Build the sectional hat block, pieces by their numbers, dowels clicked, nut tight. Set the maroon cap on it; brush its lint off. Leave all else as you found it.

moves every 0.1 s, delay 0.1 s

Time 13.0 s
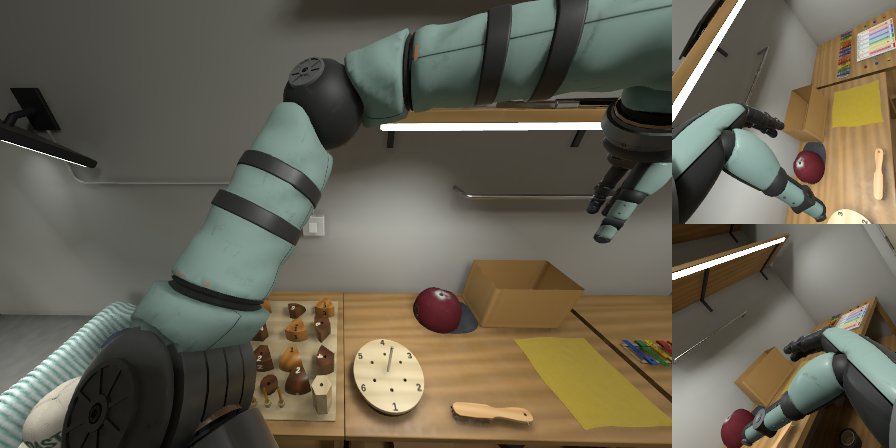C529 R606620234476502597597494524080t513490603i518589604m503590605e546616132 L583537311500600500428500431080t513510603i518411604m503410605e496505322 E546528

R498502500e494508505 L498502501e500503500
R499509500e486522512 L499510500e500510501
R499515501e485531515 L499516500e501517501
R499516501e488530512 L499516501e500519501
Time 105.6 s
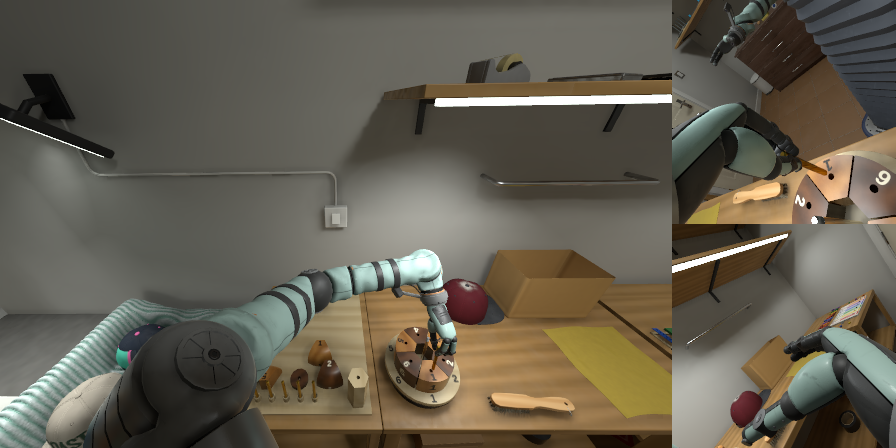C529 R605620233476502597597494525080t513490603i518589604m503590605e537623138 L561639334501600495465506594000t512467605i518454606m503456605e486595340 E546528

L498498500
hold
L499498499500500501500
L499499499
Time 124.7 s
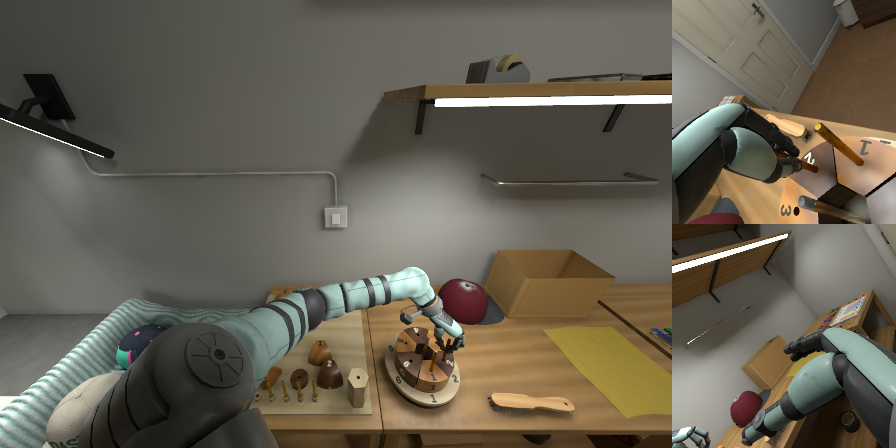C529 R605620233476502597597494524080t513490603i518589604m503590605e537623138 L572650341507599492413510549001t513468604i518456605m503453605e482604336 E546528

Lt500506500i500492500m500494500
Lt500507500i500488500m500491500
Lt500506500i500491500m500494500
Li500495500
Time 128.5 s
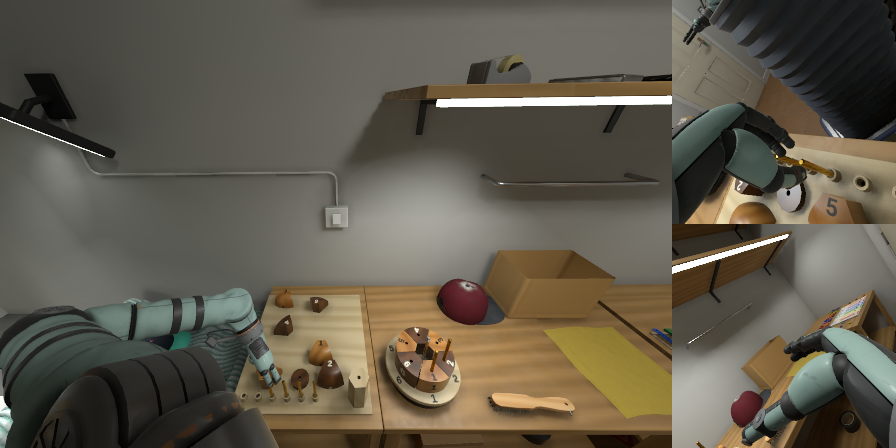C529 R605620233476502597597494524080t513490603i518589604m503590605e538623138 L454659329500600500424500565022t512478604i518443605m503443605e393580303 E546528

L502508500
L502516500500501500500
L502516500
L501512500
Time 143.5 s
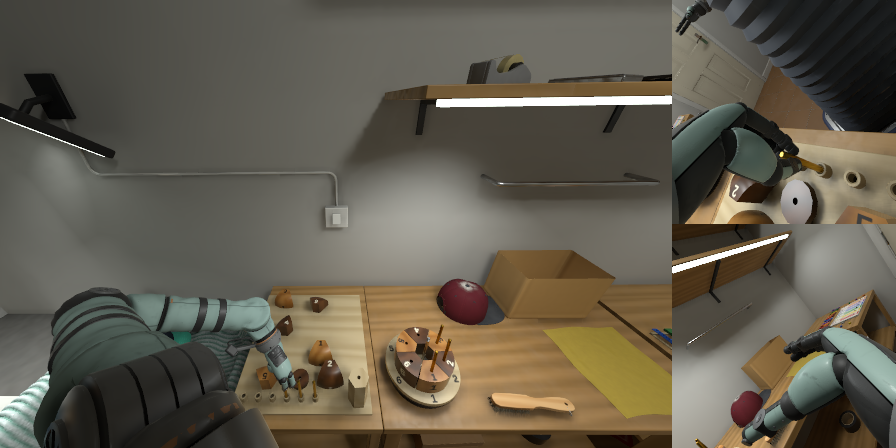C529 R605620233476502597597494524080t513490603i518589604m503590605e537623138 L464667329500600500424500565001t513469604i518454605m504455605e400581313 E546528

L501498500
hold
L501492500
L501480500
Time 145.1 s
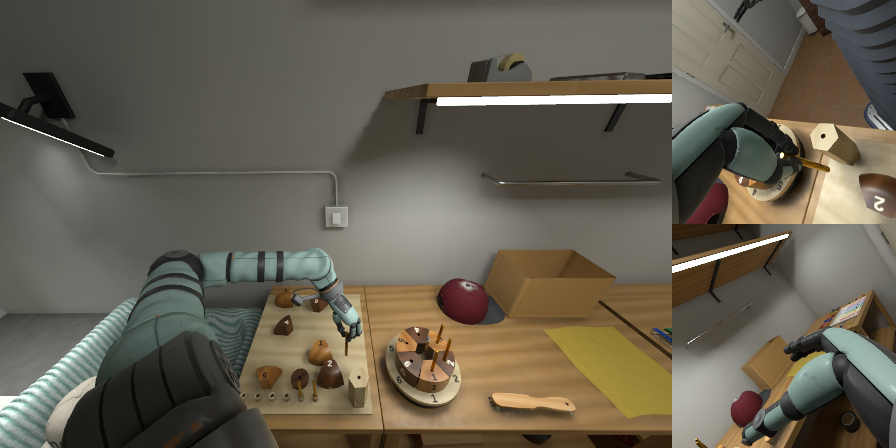C529 R605620232476502597597494524080t513490603i518589604m503590605e538622138 L509637343501600499418502558002t513469604i518454605m504455605e424580337 E546528

L562497518501496499500
L562497518501496498500
L561497518501496498500
L559497517500496499500
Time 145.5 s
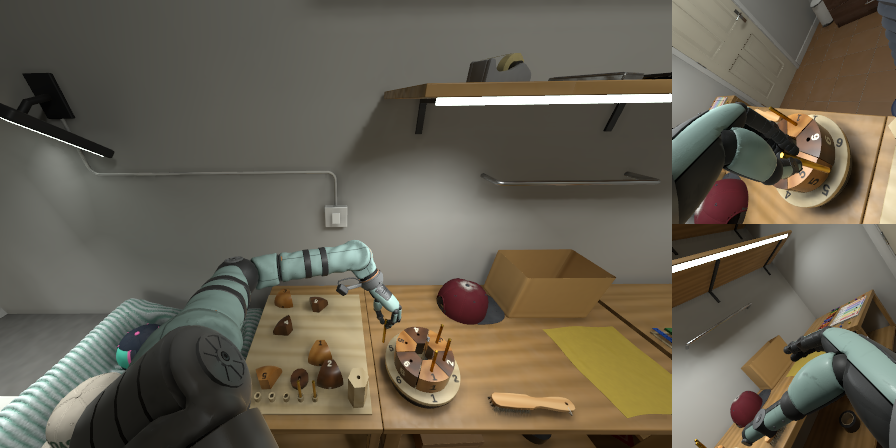C529 R605620233476502597597494524080t513490603i518589604m503590605e537622138 L536636352503600499416503553001t513469604i518454605m504456605e448589344 E546528

L553496515501497499500
L541497511501498499500
L526498506501498499500
L511498502
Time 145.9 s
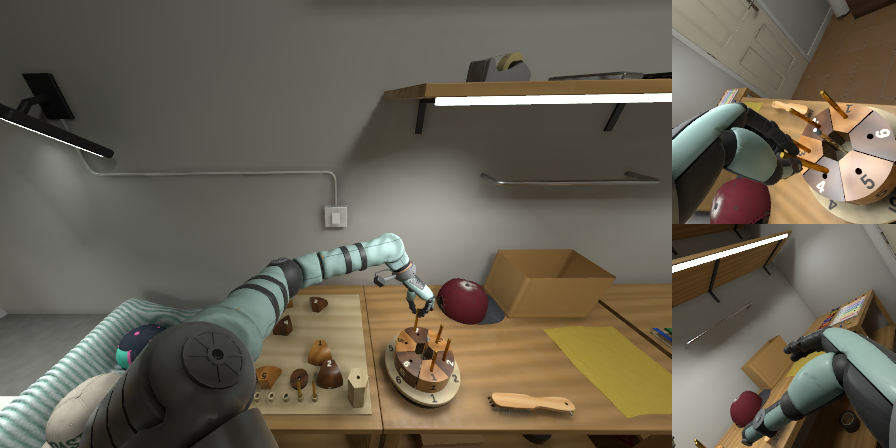C529 R605620232476502597597494524080t513490603i518589604m503590605e537622138 L558635359503600498413504550001t513469604i518454605m504456605e471591345 E546528

hold
hold
hold
hold
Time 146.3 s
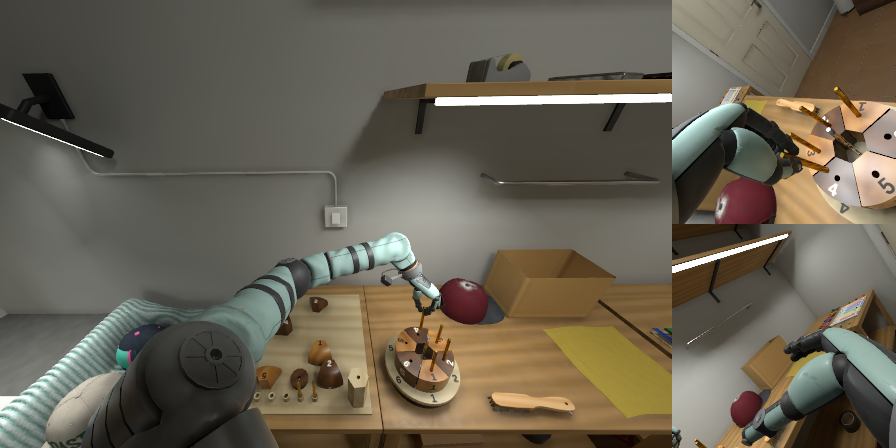C529 R605620232476502597597494524080t513490603i518589604m503590605e537622138 L561635360504600499413504549001t513469604i518454605m504456605e474591345 E546528

hold
hold
hold
L498502499503500499500
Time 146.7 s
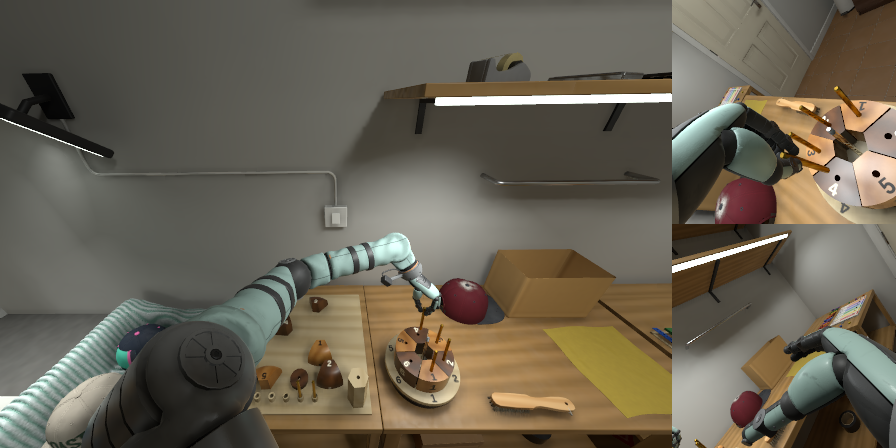C529 R605620233476502597597494525080t513490603i518589604m503590605e537622138 L561635360504600499413504549001t513469604i518454605m504456605e474591345 E546528

L498506499505500499500
L498507499
L498507499
L499504499
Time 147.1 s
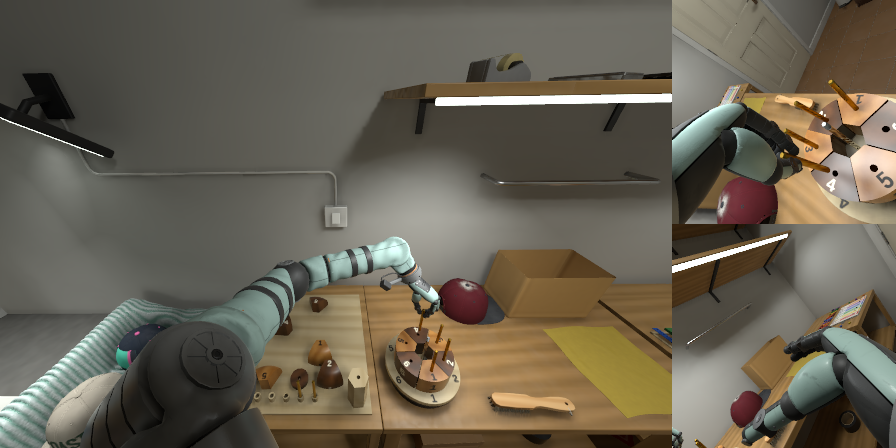C529 R605620233476502597597494525080t513490603i518589604m503590605e537622138 L561638360505600504413502549001t513469604i518454605m504456605e473592344 E546528

hold
hold
hold
hold
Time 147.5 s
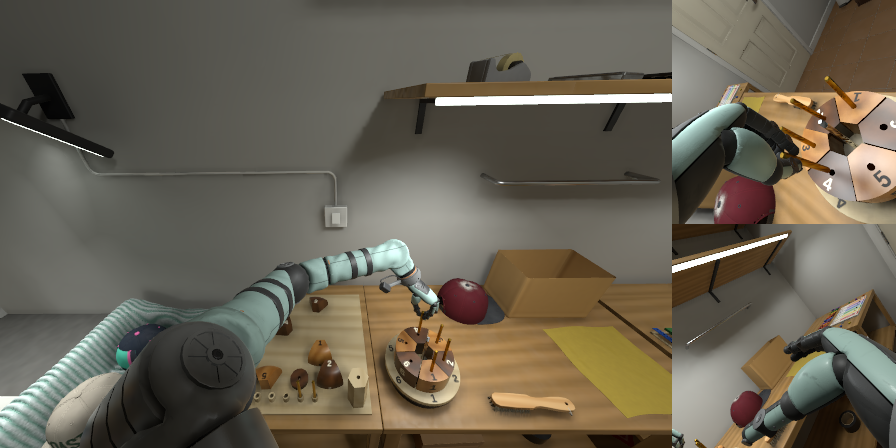C529 R605620233476502597597494525080t513490603i518589604m503590605e537622138 L560639360505600504413502549001t513469604i518454605m504456605e472593344 E546528

hold
L499497499
hold
hold
hold
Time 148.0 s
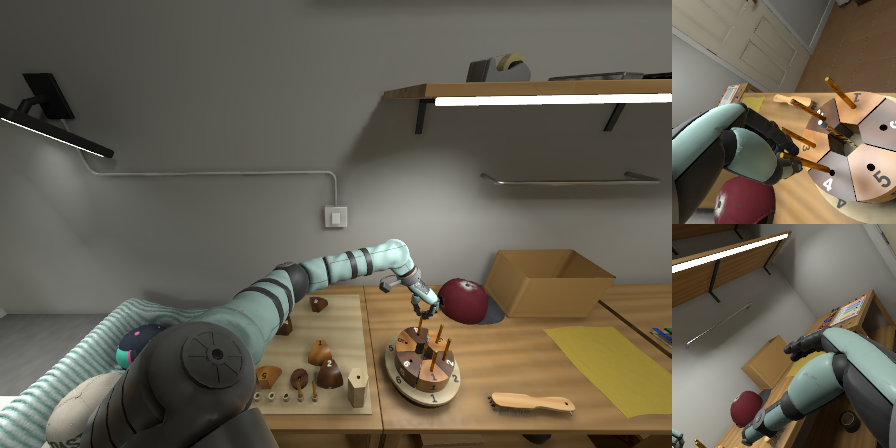C529 R605620233476502597597494525080t513490603i518589604m503590605e537622138 L560639359505600504413502549001t513469604i518454605m504456605e472593344 E546528

L500501500
L501504501t501497499i499503499
L501504501
L500504500
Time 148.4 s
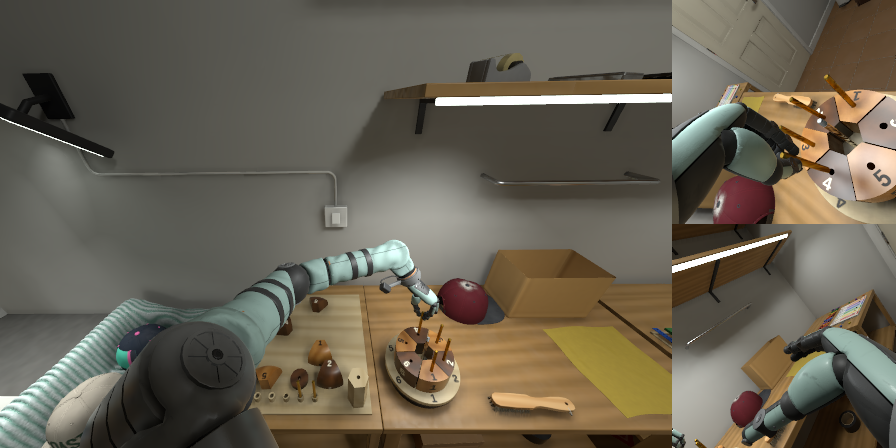C529 R605620233476502597597494524080t513490603i518589604m503590605e537622138 L561640360505600504413503549001t513469604i518454605m504456605e473594344 E546528

hold
hold
hold
L499499499
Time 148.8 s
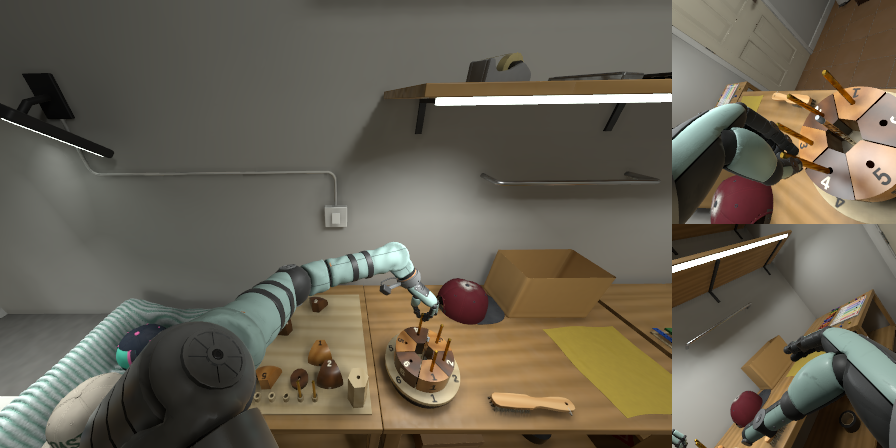C529 R605620233476502597597494525080t513490603i518589604m503590605e537622138 L561642360505600504413502549001t513469604i517454605m504457605e474594343 E546528

L499500498
L499502498
L499504499
L499506499
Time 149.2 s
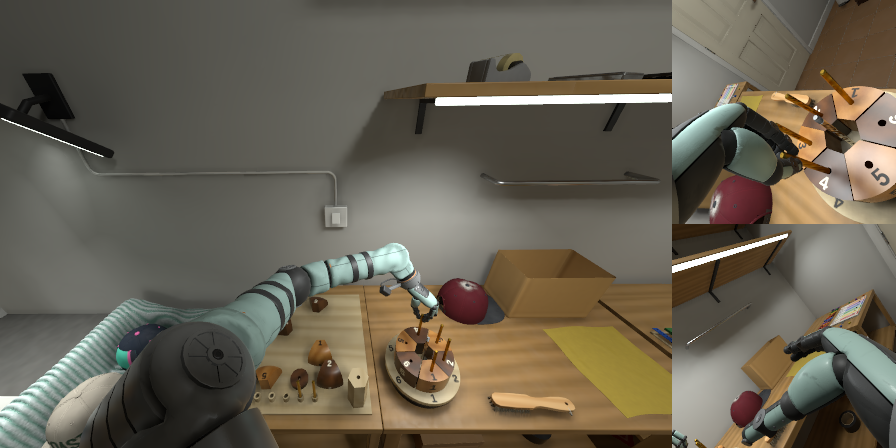C529 R605620233476502597597494525080t513490603i518589604m503590605e537622138 L561643360505600504413502549001t513469604i517454605m504457605e473595343 E546528

L499506499
hold
L500501500
hold
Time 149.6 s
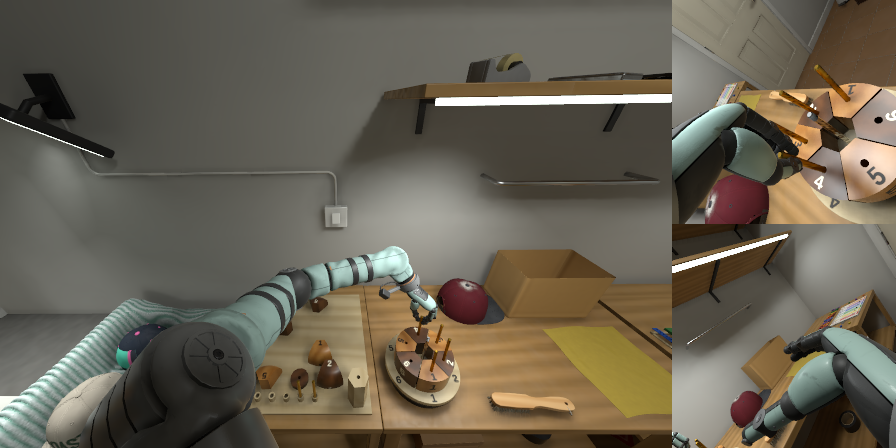C529 R605620233476502597597494524080t513490603i518589604m503590605e537622138 L561645360505600504413503549001t513469604i517454605m504457604e474596343 E546528

hold
Lm500499500
L499499500t500499500i500501500m500499500
Lt500501500i500499500
Lt500502500i500499500m500499500
Lt500502500i500498500m500498500
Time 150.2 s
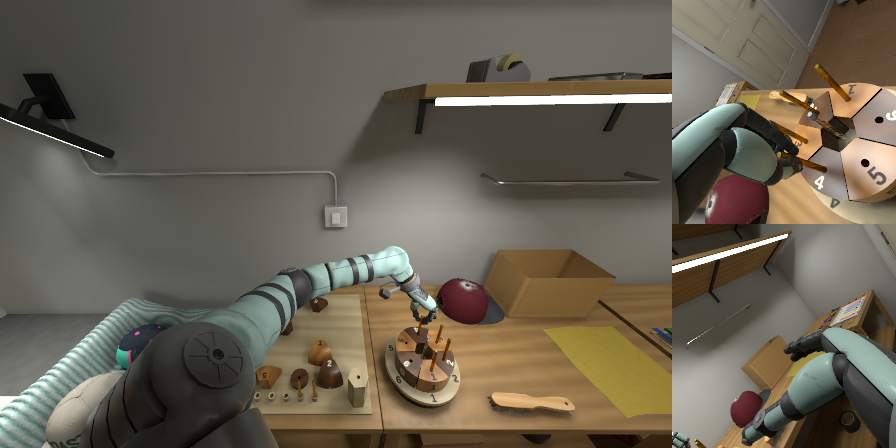C529 R605620233476502597597494524080t513490603i518589604m503590605e537622138 L561645360505600504413503549001t513469604i518454605m504456604e474596343 E546528

Lt500503500i500497500m500497500
Lt500506500i500493500m500492500
Lt500504500m500492501
L499492499t500503500m500493501
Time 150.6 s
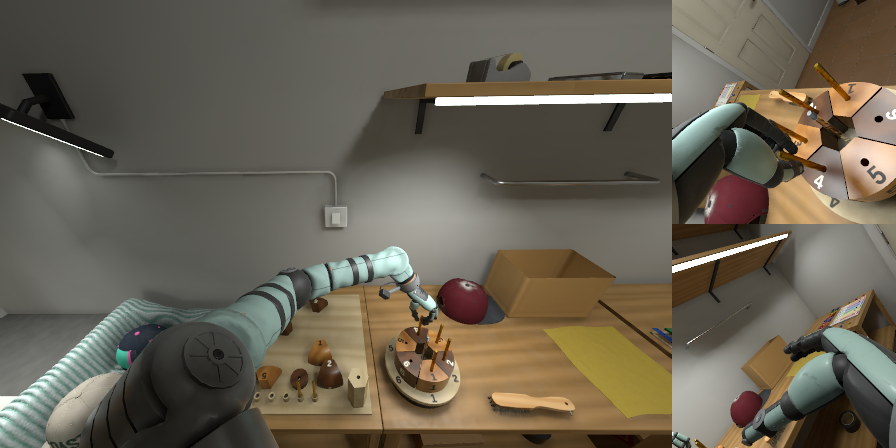C529 R605620233476502597597494525080t513490603i518589604m503590605e537622138 L561645360505600504413502549008t513473604i518450605m504453604e474596342 E546528

L499480499
L489474495500502500500t500503500i500497500m500496500
L472476490500505500500m500497500
L458486485500508501500
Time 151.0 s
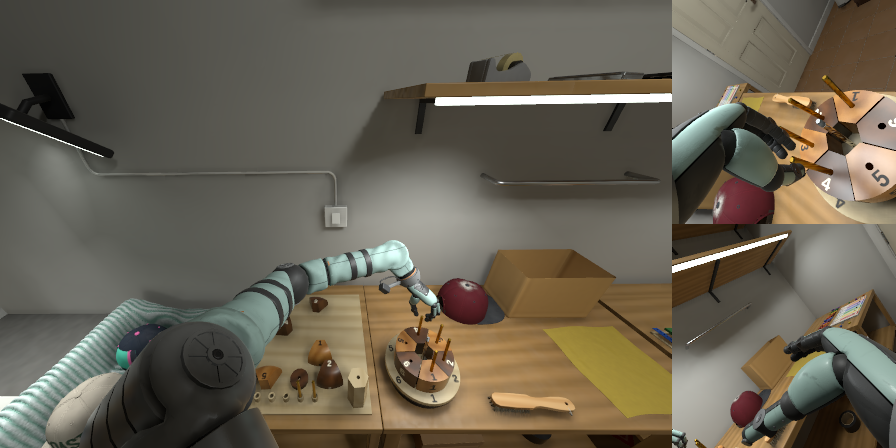C529 R605620233476502597597494525080t513490603i518589604m503590605e537622138 L559639359505600504413502550017t513476604i518446605m504446605e471593344 E546528

L448501481499509501500
L443511479499510501500
L442515479499511502500
L443515479498511502500
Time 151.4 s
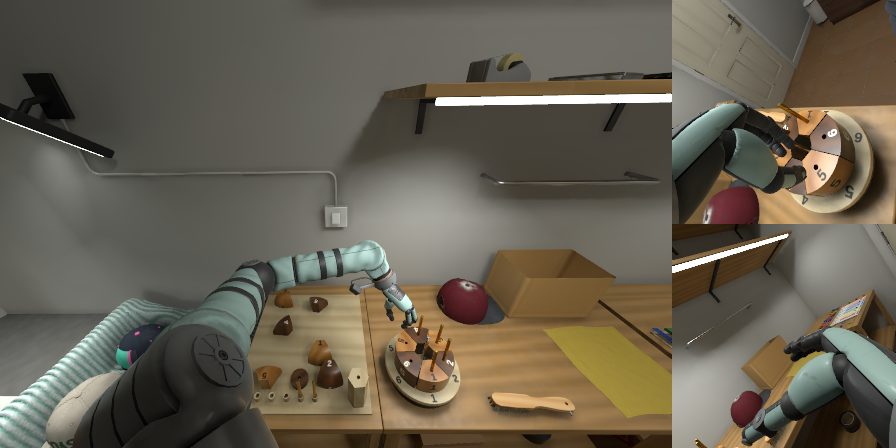C529 R605620233476502597597494525080t513490603i518589604m503590605e537622138 L538638352505600504420502560021t513478604i518443605m504444605e451592344 E546528

L444515479498510501500
L443515479499510502500
L443515479500511502500
L443515479499511502500
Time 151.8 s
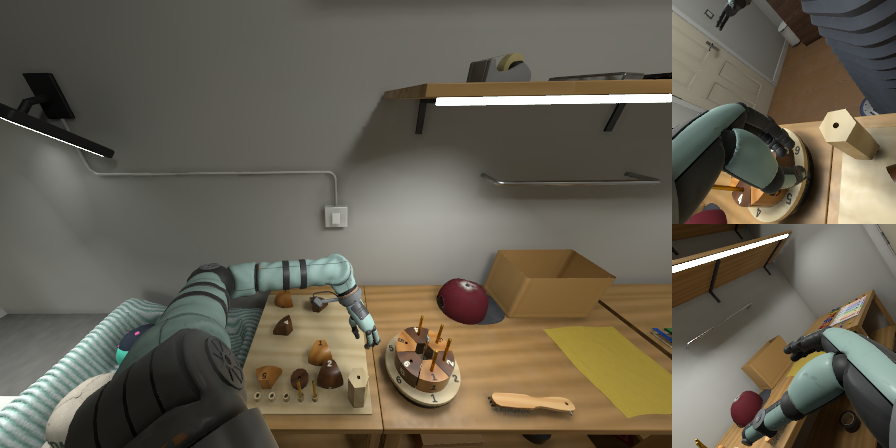C529 R605620233476502597597494525080t513490603i518589604m503590605e537622138 L513645343503600502431501572021t513478604i518443605m504444605e430589338 E546528

L443515479499510502500
L444515480499510502500
L446515480499510502500
L455515483500509501500
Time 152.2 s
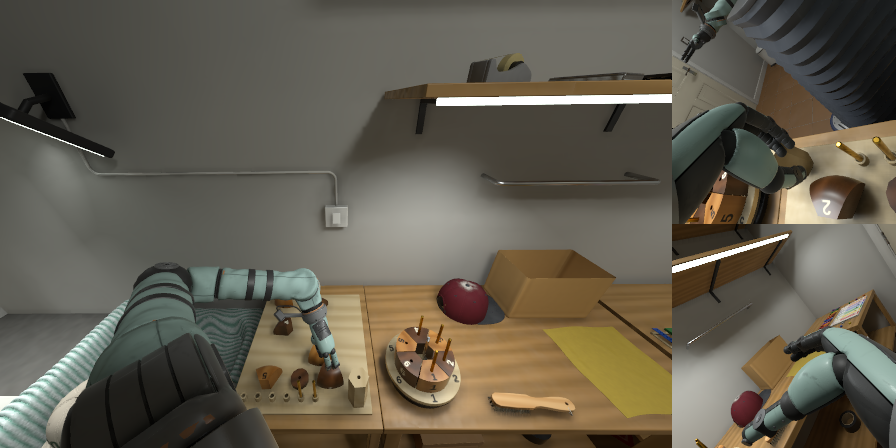C529 R605620233476502597597494525080t513490603i518589604m503590605e538622138 L488652334502600501443500582021t512478604i518443605m504444605e415581330 E546528

L469515488500506501500
L483511493499503501500
L494505498
hold
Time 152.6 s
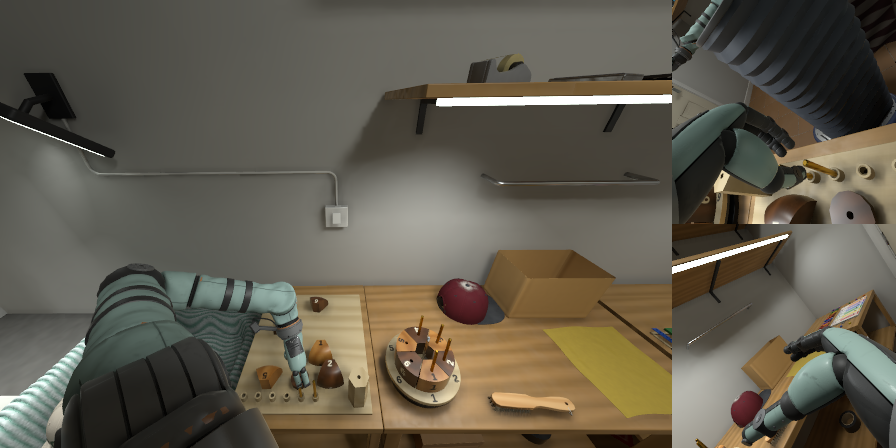C529 R605620233476502597597494525080t513490603i518589604m503590605e538622138 L474658329501600501451500587021t513478604i518443605m504444605e408578325 E546528

hold
hold
L500498499
L500500499
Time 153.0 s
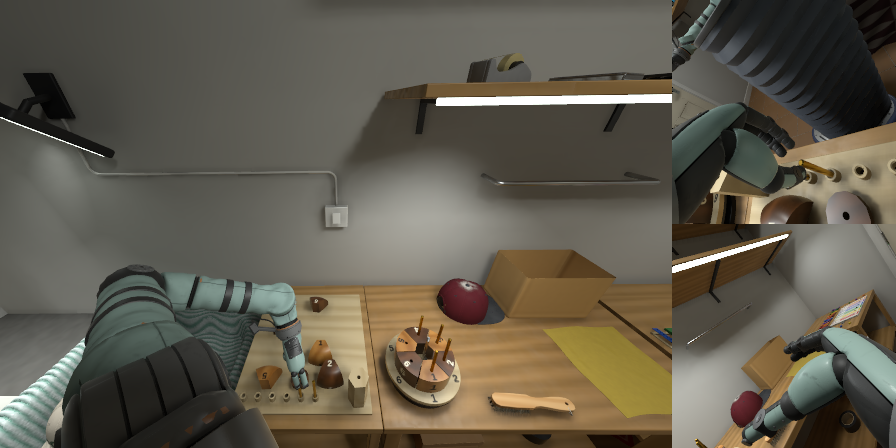C529 R605620233476502597597494525080t513490603i518589604m503590605e537622138 L473659329501600500451500587021t512478604i518443605m504444605e408578325 E546528

L501508500500500501500
L502515500
L502515500
L501512500
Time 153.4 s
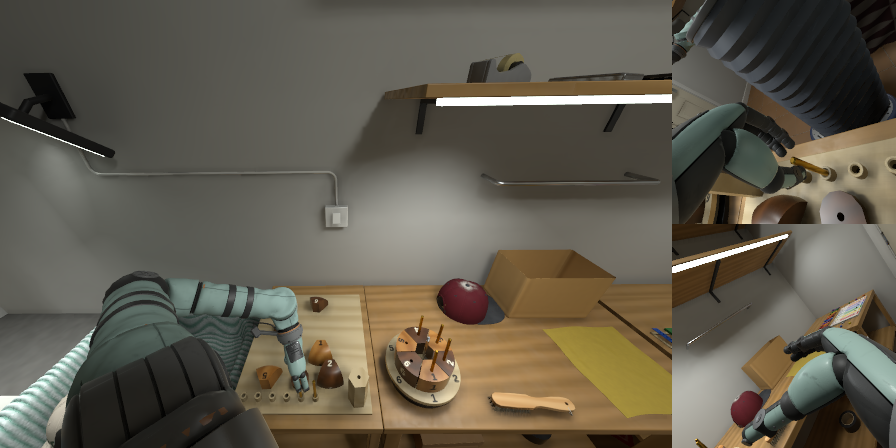C529 R605620233476502597597494524080t513490603i518589604m503590605e538622138 L473664329500600500451500587021t513478604i518443605m504444605e409582324 E546528

L500506500
L500501499
hold
Lt500498500i500503500m500502500
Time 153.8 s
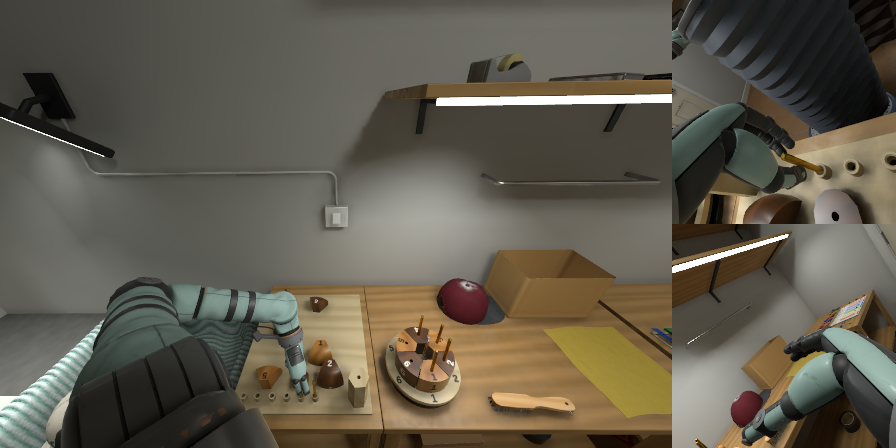C529 R605620233476502597597494525080t513490603i518589604m503590605e538622138 L473666329500600500451500587021t512478604i518443605m504444605e409585324 E546528

Lt500496500i500505500m500504500
Li500505500m500504500
Lt500497500i500505500m500505500
Lt500497500i500505500m500505500
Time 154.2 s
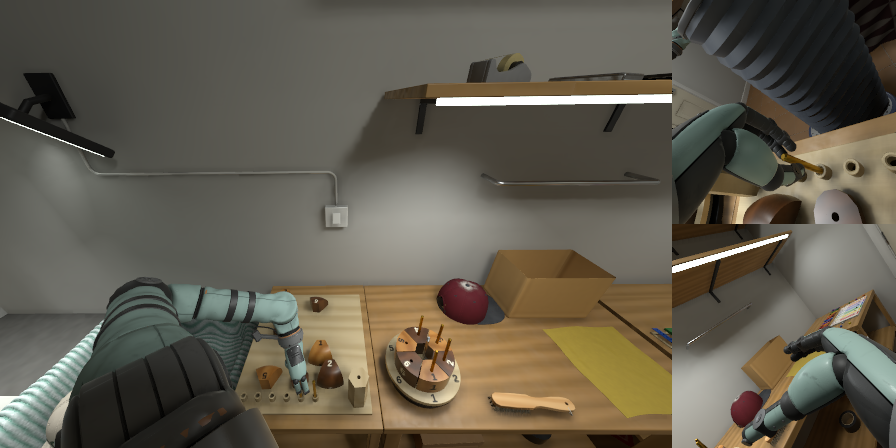C529 R605620233476502597597494524080t513490603i518589604m503590605e537622138 L473666329500600500451500587014t513474604i518448605m504447605e409585324 E546528

Lt500497500i500505500m500505500
Lt500497500i500506500m500505500
Lt500497500i500506500m500505500
Lt500497500i500506499m500505500
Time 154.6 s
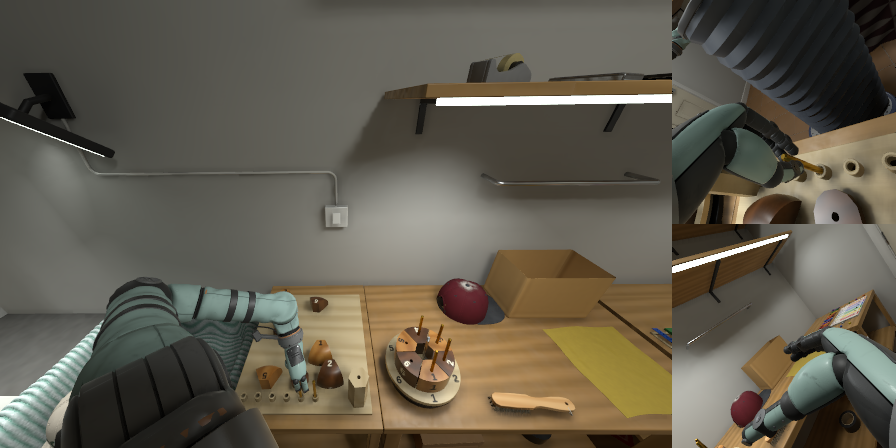C529 R605620233476502597597494524080t513490603i518589604m503590605e537622138 L473666329500600500451500587005t513471604i518454606m504453605e409585324 E546528

Lt500497500i500504499m500505500
Lt500499500m500500499
Lt500496499i500502499m500500499
Lm500499499
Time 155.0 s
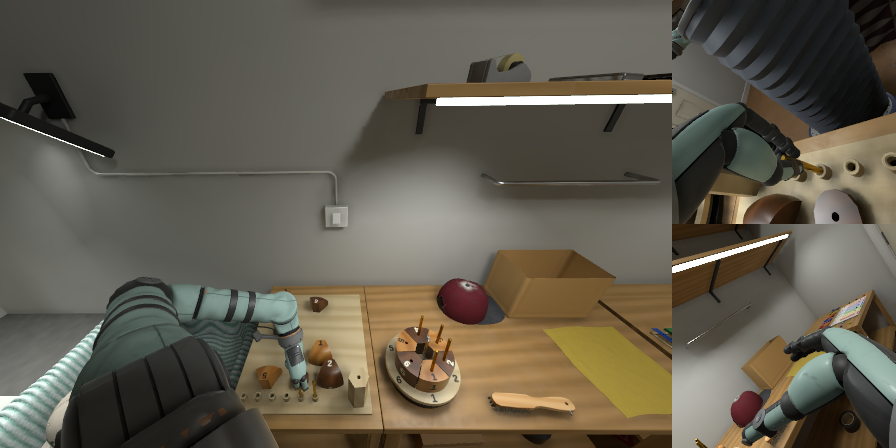C529 R605620233476502597597494524080t513490603i518589604m503590605e537622138 L473666329500600500451500587001t513471605i518457605m503456605e409585324 E546528

Lt501495499i500503500m500502500
hold
Lm500503499
Li499503499
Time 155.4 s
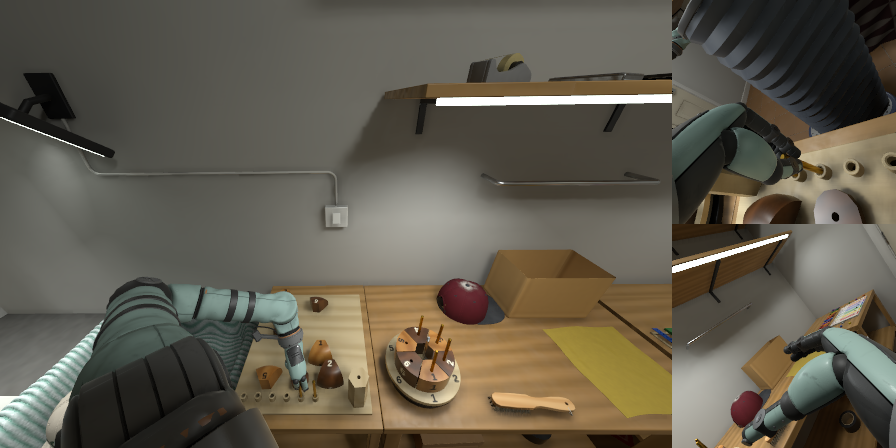C529 R605620233476502597597494524080t513490603i518589604m503590605e538622138 L473666329500600500451500587000t513469604i518458605m503455606e409585324 E546528

hold
hold
L501499501
L502499501
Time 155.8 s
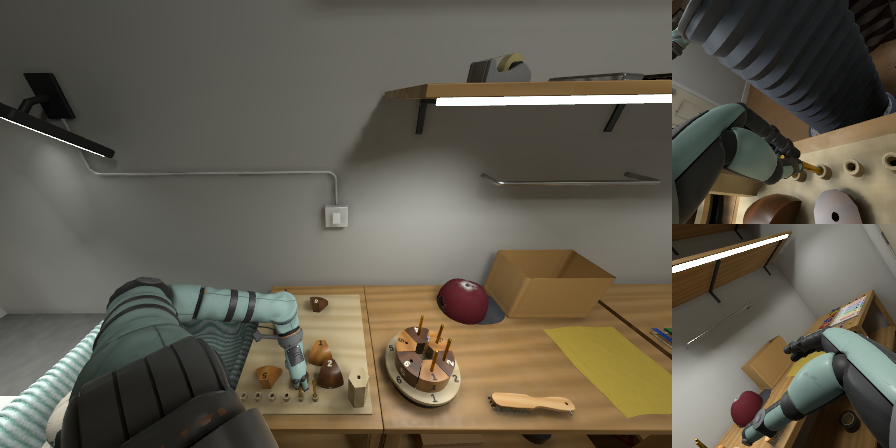C529 R605620233476502597597494524080t513490603i518589604m503590605e537622138 L473666329500600500451500587000t513469604i517458605m503456605e409585324 E546528

hold
hold
hold
L501485500
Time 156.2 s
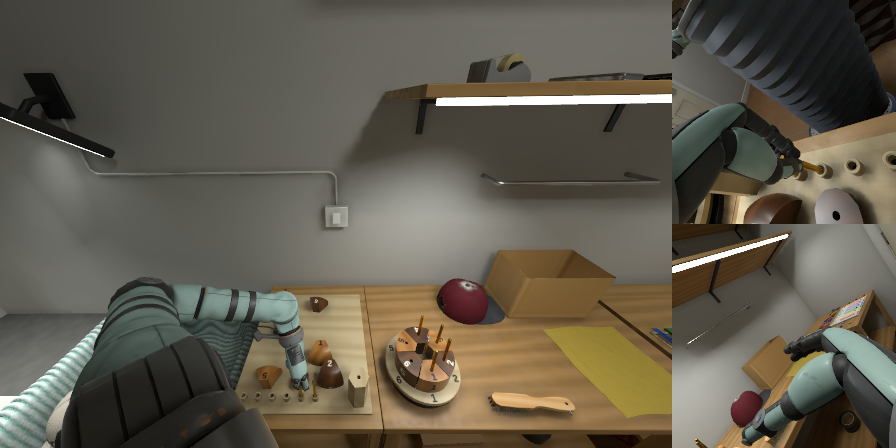C529 R605620233476502597597494524080t513490603i518589604m503590605e537622138 L474666329500600500451500587000t513469604i517458605m503456605e410585324 E546528

L502469500
L506454502
L514444504499499500500
L529449508499498500500t499496498
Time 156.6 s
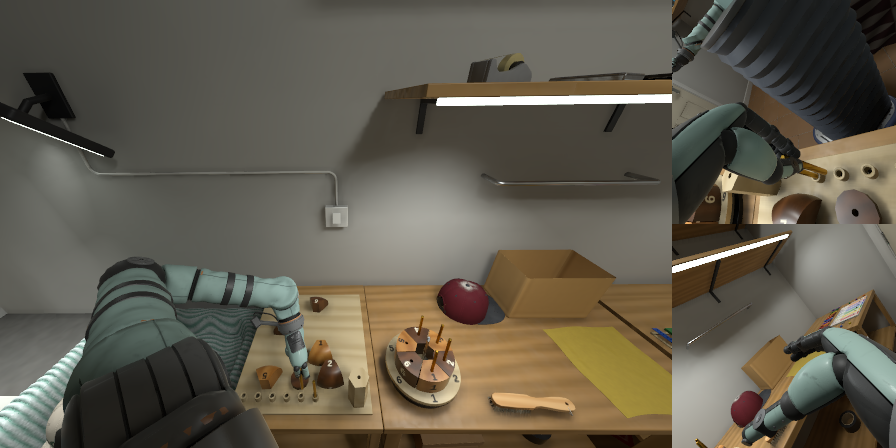C529 R605620233476502597597494524080t513490603i518589604m503590605e538622138 L476651330500600501451499587000t513469604i517458605m503456605e409575326 E546528

L543462514499497500500
L555478518499496499500
L562491520499495499500
L564495521499495498500
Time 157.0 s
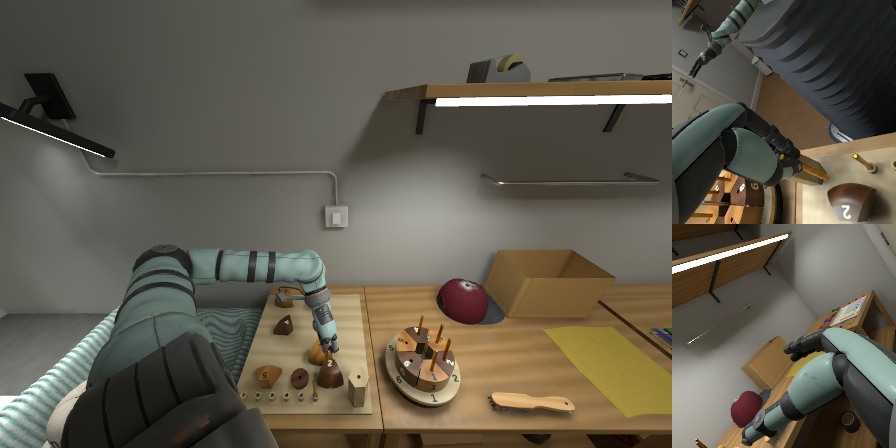C529 R605620233476502597597494524080t513490603i518589604m503590605e537622138 L496637336500600499446500584000t513469604i517458605m503456605e417574334 E546528

L564496521499495498500
L564496520500495499500
L564496519500495499500
L563496519500495498500
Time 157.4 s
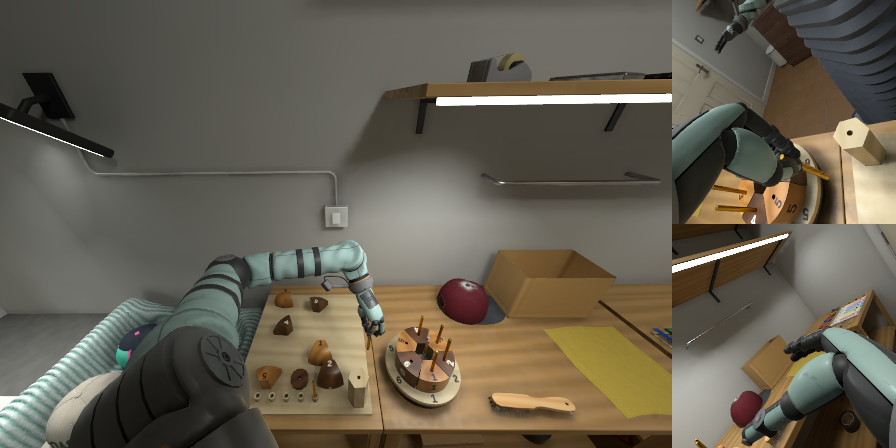C529 R605620232476502597597494524080t513490603i518589604m503590605e537622138 L524636345501600497440503580000t512469604i517458605m503456605e441587343 E546528

L560496518501495498500
L547497514501496498500
L532498510501497499500
L516498505
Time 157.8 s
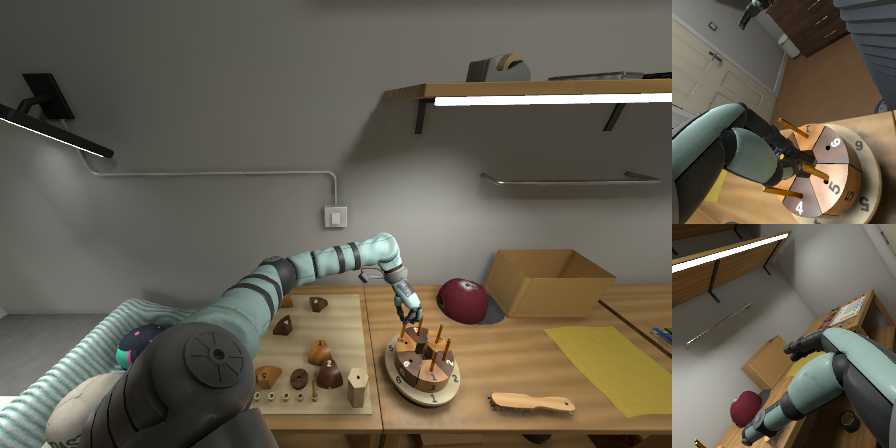C529 R605620232476502597597494524080t513490603i518589604m503590605e537622138 L547635352503600497436504577000t512469604i517458605m503456605e465590346 E546528

L503499501
hold
hold
hold
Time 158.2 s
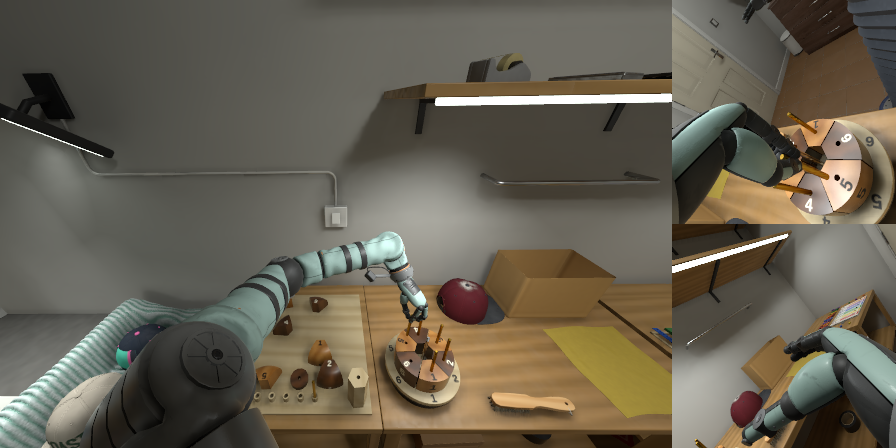C529 R605620232476502597597494524080t513490603i518589604m503590605e537622138 L550635353503600498435504576000t512469604i517458605m503456605e469590346 E546528

hold
hold
hold
hold
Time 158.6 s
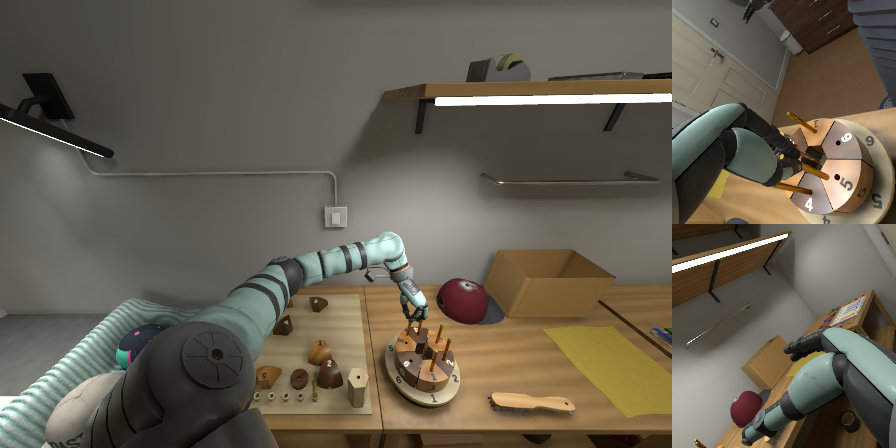C529 R605620233476502597597494525080t513490603i518589604m503590605e537622138 L550635353503600498435504576000t512469604i517458605m503456605e469590346 E546528

L498501499496500499500
L498503500493500498500
L498506500494500499500
L498508500
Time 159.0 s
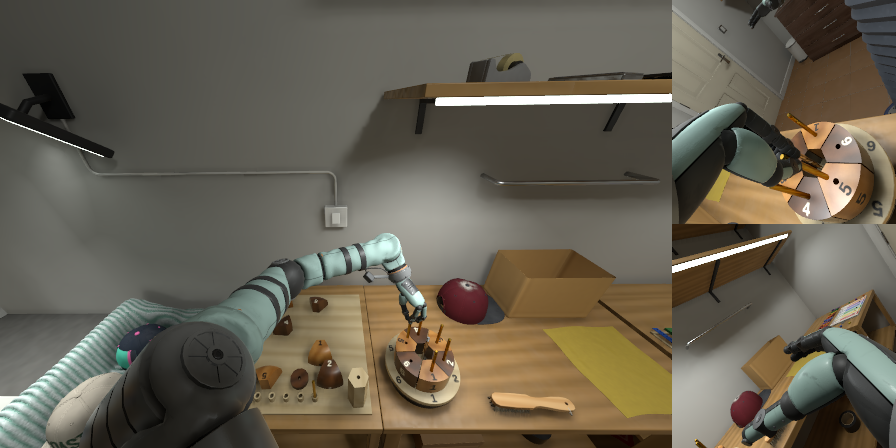C529 R605620233476502597597494524080t513490603i518589604m503590605e537622138 L550637353505600491435510575000t512469604i517458605m503456605e470592345 E546528

L499505499499500500500
L500500499
hold
hold
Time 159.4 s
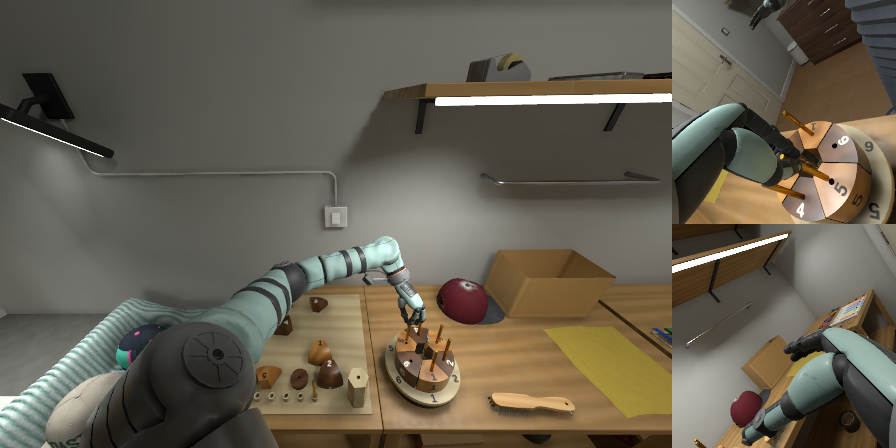C529 R605620233476502597597494525080t513490603i518589604m503590605e537622138 L549639353504599489435511575000t512469604i517458605m503456605e471593344 E546528

hold
hold
hold
L499497500
hold
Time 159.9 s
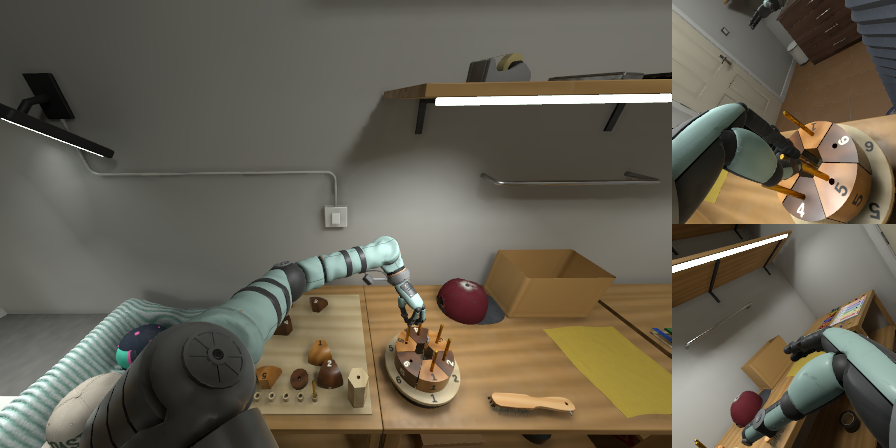C529 R605620233476502597597494525080t513490603i518589604m503590605e537622138 L549639353504599489435511575000t512469604i517458605m503456605e471593344 E546528

L499498499
hold
hold
L499501499
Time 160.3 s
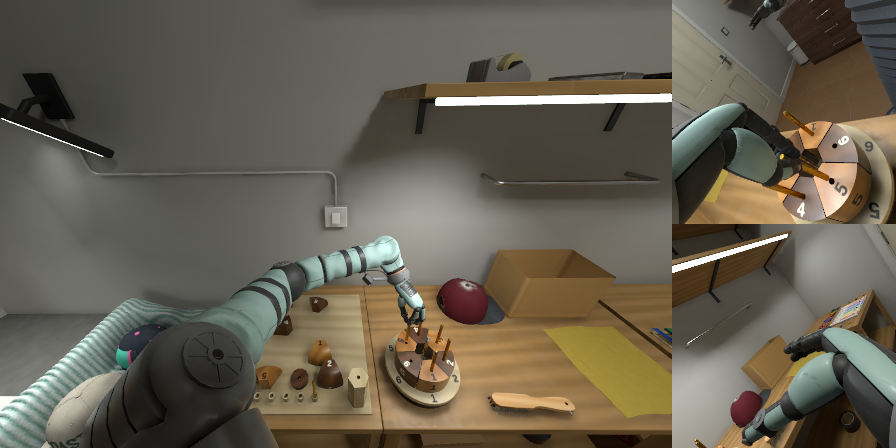C529 R605620233476502597597494524080t513490603i518589604m503590605e537622138 L549639353504599489435511575000t512469604i517458605m503456605e471593344 E546528

L500504499
L500505499
L499504499
L499502499
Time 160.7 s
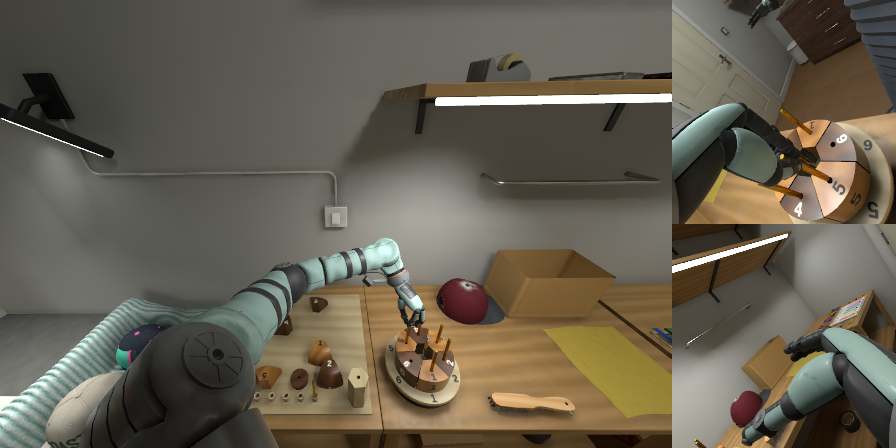C529 R605620233476502597597494524080t513490603i518589604m503590605e537622138 L549641353504599489435511575000t512469604i517458605m503456605e471594344 E546528

hold
hold
hold
L500498500
L500499500
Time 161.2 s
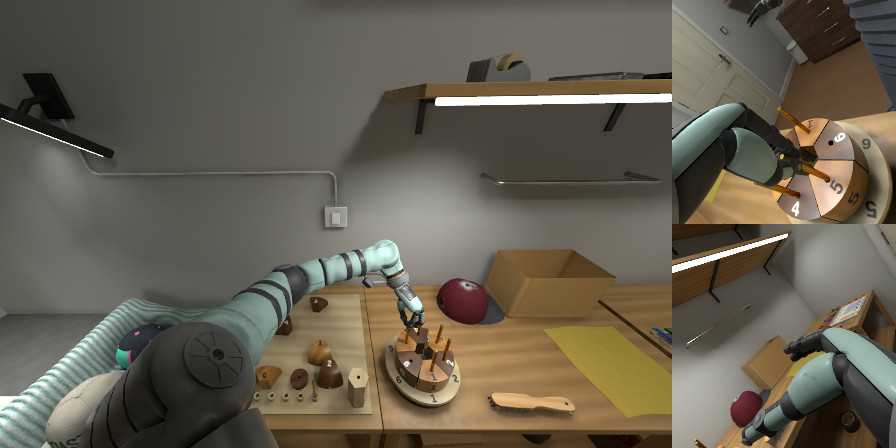C529 R605620233476502597597494525080t513490603i518589604m503590605e537622138 L549642353504599489435511575000t512469604i517458605m503456605e471594344 E546528

L500502500
L500504500
L499505499
L499505499
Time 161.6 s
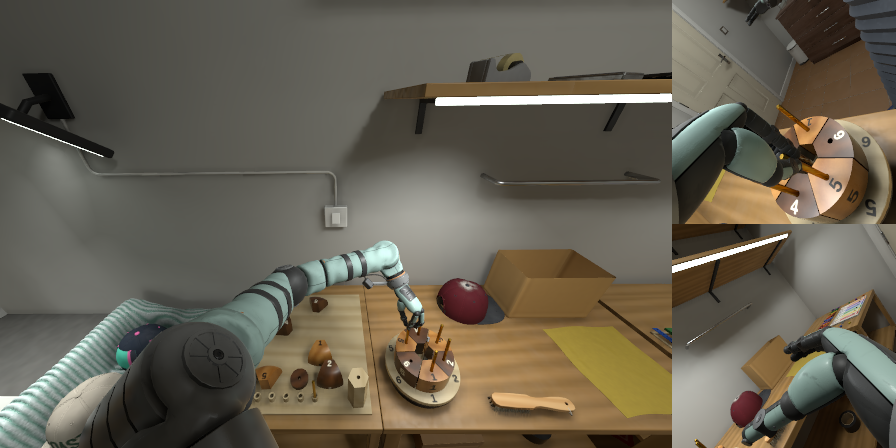C529 R605620233476502597597494524080t513490603i518589604m503590605e537622138 L550643354504599489435511575000t512469604i517458605m503456605e472595343 E546528

L499504499
hold
hold
L499500500
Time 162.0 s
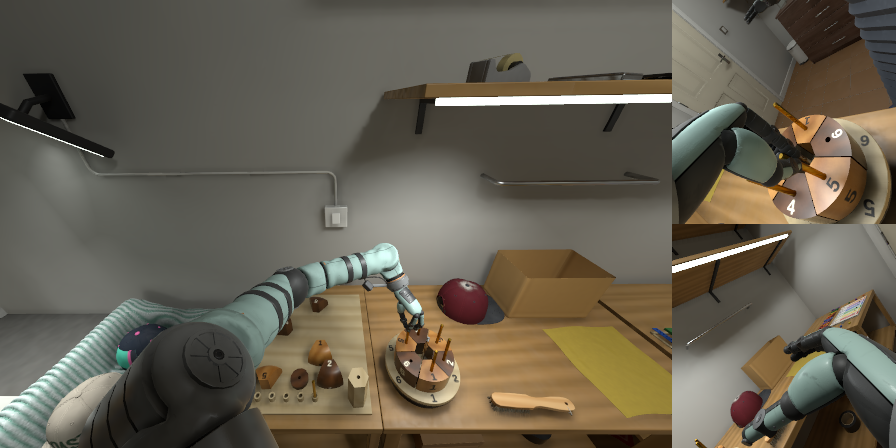C529 R605620233476502597597494524080t513490603i518589604m503590605e537622138 L550644354505599489435511575000t513469604i517458605m503456605e472596343 E546528

Lt500497500i500501500
Lt500499500m500501500
L499499500t500501500i500499500m500499500
Lt500501500i500499500m500498500
Lt500502500i500497500m500498500
Lt500502500i500495501m500497500
Lt500506500i500489501m500492500
